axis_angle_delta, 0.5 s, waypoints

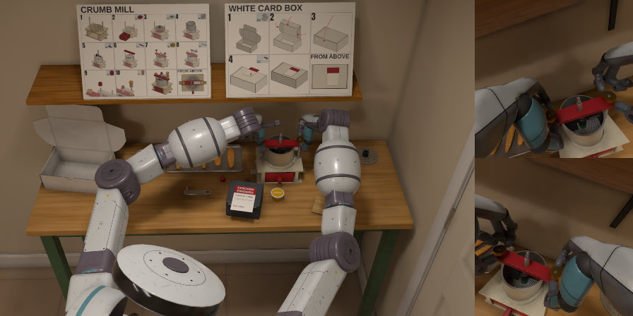R 1056 -91 992, -5 26 -96, 94 34 4, 20, tips 25 30 133, 25 87 135, 9 55 93. L 1005 44 994, 15 -22 -96, -90 -43 -4, 20, tips 24 -30 133, 25 -86 135, 9 -55 93. Base. Camera -400 -335 2303, 69 23 -69, 32 -95 1

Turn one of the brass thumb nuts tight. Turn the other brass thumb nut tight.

right position: 0.1 0.2 0.0; gripper: 2.0; thumb: 0.0 0.0 0.0; index: 0.0 0.0 0.0; middle: 0.0 -0.1 0.0
left position: 0.0 0.0 0.0; gripper: 2.0; thumb: 0.0 0.0 0.0; index: 0.0 0.0 0.0; middle: 0.0 0.0 0.0
base: 0.0 0.0 0.0
